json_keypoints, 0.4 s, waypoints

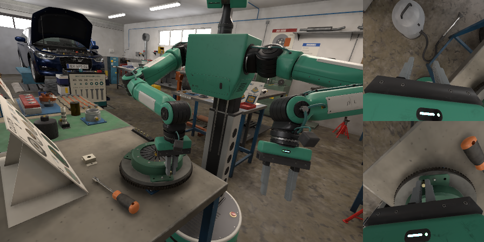R 552 149 82, 0 0 -100, 86 -50 0, 9. L 499 455 153, 31 15 -94, 42 -91 -1, 46. Base. Camera 948 489 445, -74 -59 -33, -64 76 9
{"right": {"points": [551.1, 149.6, 202.3, 539.1, 156.5, 82.2, 564.0, 142.0, 82.4]}, "left": {"points": [462.0, 437.2, 265.7, 512.6, 425.3, 152.6, 484.9, 485.2, 153.2]}, "base": [0.0, 0.0, 0.000]}

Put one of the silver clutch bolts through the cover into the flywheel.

{"right": {"points": [551.4, 150.8, 194.5, 543.3, 155.8, 74.4, 560.6, 145.7, 74.5]}, "left": {"points": [462.1, 437.2, 265.6, 512.6, 425.3, 152.5, 485.0, 485.2, 153.1]}, "base": [-0.1, -0.2, 0.000]}
